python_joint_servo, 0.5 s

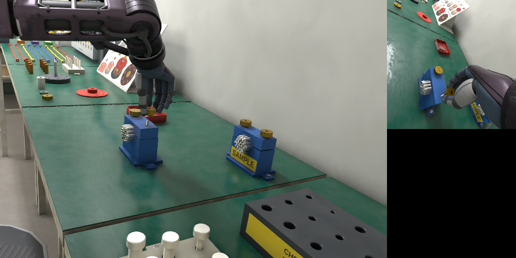R joints 93 53 -88 65 122 -75 -61, 562 -271 122, 0 0 -100, 34 94 0, 18, tips 13 25 104, 18 54 105, 3 57 106, -11 50 102, -23 52 92. Torso joints 558. Base. Camera 576 -932 312, 12 94 -32, 99 -9 11
arm.servo_j([1.619, 0.922, -1.535, 1.132, 2.124, -1.315, -1.069])
arm.gripper.move(0.018)
arm.move_thumb(0.013, 0.025, 0.104)
arm.move_index(0.018, 0.054, 0.105)
arm.move_middle(0.003, 0.057, 0.106)
arm.move_ring(-0.011, 0.050, 0.102)
arm.move_little(-0.023, 0.052, 0.092)
torso.move(0.558)
base.move(0.000, 0.000, 0.000)

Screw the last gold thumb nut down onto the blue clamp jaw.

arm.servo_j([1.608, 0.927, -1.532, 1.141, 2.120, -1.305, -1.071])
arm.gripper.move(0.003)
arm.move_thumb(0.012, 0.035, 0.101)
arm.move_index(0.018, 0.049, 0.104)
arm.move_middle(0.003, 0.049, 0.103)
torso.move(0.559)
